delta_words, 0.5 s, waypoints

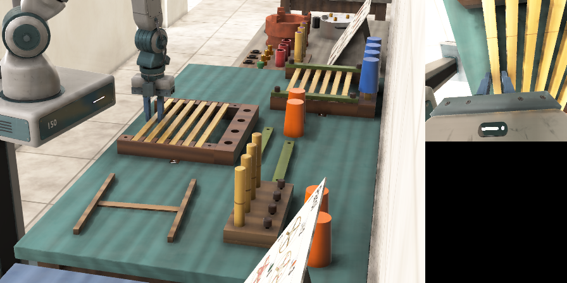R -163 722 1844, 1 100 -1, 97 -1 -24, 24. Base. Camera 1542, 0 40 92, 100 0 0

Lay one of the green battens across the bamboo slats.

R right 54 up 46 near 22 tipaway 0 B500500500
